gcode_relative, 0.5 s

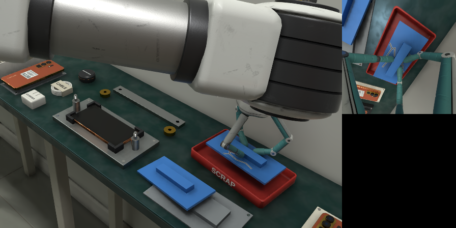R 593 -311 25, 2 -1 -100, 100 -9 2, 25, tips 0 -21 167, 15 10 166, -14 11 166. Base. Camera -36 -615 623, 62 53 -58, 68 -73 6

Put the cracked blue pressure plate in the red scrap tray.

G91 G1 X-0.7 Y0.4 Z-29.5 A-0.3 B-0.7 C-0.8 S10.2
